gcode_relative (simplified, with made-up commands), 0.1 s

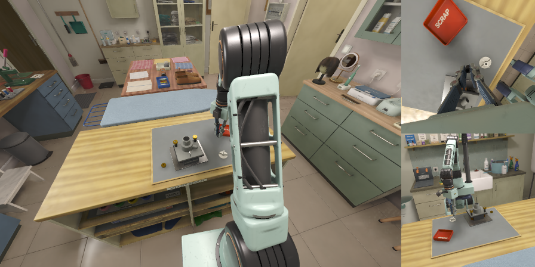R 534 -62 121, 0 1 -100, -76 -65 0, 12. Base. Camera 2 122 649, 71 -11 -69, -16 -99 0

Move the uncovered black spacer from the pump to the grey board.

G91 G1 X0.5 Y-1.5 Z-17.2 A0.0 B0.0 C-1.8 S8.2
